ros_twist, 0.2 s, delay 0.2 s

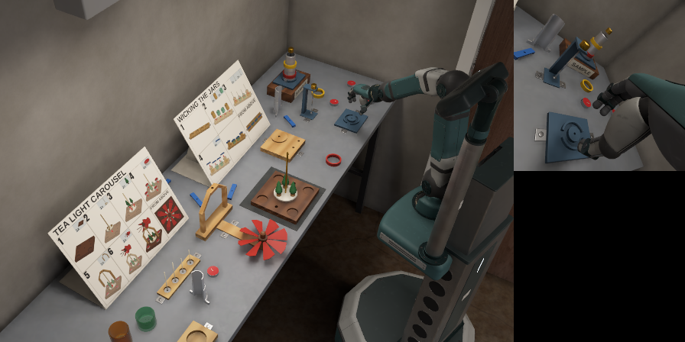R 544 -166 129, 21 -13 -97, 93 -27 24, 51, tips 15 14 124, 24 80 125, 6 80 126. Base. Camera -475 1312 1477, 52 -49 -70, -68 -74 1

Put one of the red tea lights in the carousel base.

twist: {linear: {x: 0.072, y: -0.219, z: -0.064}, angular: {x: 0.12, y: 0.06, z: -0.36}}
gripper: {position: 0.051}
thumb: {thumb_x: 0.000, thumb_y: 0.000, thumb_z: 0.000}
index: {index_x: 0.000, index_y: 0.000, index_z: 0.000}
middle: {middle_x: 0.000, middle_y: 0.000, middle_z: 0.000}
cmd_vel: {linear: {x: 0.000, y: 0.000}, angular: {z: 0.00}}
